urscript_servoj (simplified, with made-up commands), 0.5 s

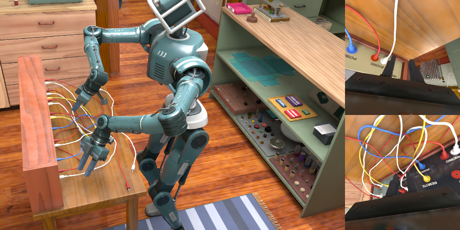R joints 91 12 -101 100 58 -94 117, 492 -33 1002, 51 -26 -82, 45 89 0, 20. L joints 98 58 -121 111 -133 64 -87, 516 329 950, 51 24 -82, -41 91 1, 36. Torso joints 455. Base. Camera 618 1392 1979, -32 -75 -58, -94 35 7
right: servoj([1.5891, 0.2061, -1.7679, 1.7457, 1.0110, -1.6484, 2.0417])
right: rq_move(208)
left: servoj([1.7115, 1.0185, -2.1091, 1.9369, -2.3190, 1.1120, -1.5109])
left: rq_move(172)
set_torso([0.455])
set_base([0.000, 0.000, 0.0000])

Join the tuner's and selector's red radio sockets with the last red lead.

right: servoj([1.5860, 0.4032, -1.8366, 2.0048, 1.0762, -1.7875, 2.4149])
left: servoj([1.6576, 1.0204, -2.0749, 2.0466, -2.2874, 1.4600, -1.0239])
set_torso([0.456])
set_base([0.000, 0.000, -0.0003])
